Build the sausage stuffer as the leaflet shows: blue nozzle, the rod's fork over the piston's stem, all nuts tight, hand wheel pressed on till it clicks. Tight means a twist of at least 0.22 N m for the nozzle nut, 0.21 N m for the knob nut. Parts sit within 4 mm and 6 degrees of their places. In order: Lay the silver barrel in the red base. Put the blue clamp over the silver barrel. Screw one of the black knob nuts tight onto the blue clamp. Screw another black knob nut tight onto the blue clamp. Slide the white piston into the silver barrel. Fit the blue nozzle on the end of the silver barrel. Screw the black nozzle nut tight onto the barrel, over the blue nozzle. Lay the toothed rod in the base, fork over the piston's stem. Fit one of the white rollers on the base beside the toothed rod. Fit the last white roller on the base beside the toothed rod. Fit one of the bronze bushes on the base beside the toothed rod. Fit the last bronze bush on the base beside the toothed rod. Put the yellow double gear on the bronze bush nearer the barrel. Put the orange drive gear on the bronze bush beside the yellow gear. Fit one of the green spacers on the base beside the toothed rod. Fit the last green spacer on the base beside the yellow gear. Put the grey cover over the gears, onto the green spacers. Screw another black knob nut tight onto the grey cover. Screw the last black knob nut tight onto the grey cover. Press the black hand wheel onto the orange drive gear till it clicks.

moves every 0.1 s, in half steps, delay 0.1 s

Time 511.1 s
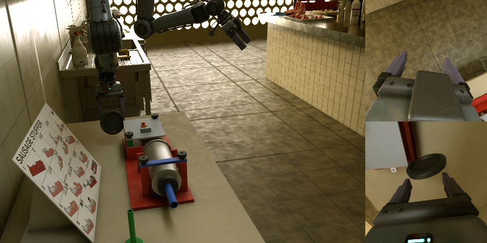C521 R423631610504600495402503482078e437544530 L568580671562577485465510407094e453561712

R524444484497540494500
R511476491
R503496500499504499500
hold
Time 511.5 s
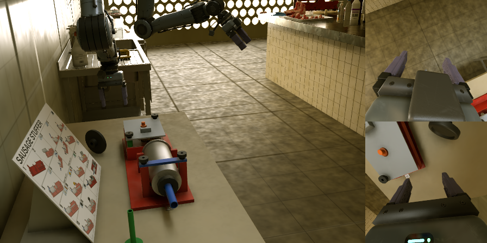C521 R426624608505600493400505499078e434541526 L568580671562577485465510407094e453561712

hold
R500500500
hold
hold
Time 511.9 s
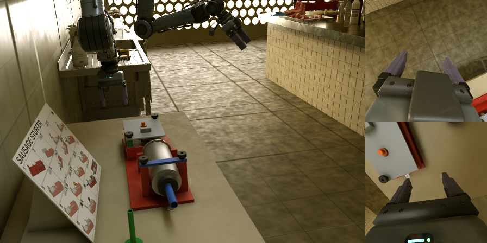C521 R426624608505600493400505499078e434541527 L568580671562577485465510407094e453561712

hold
hold
hold
hold
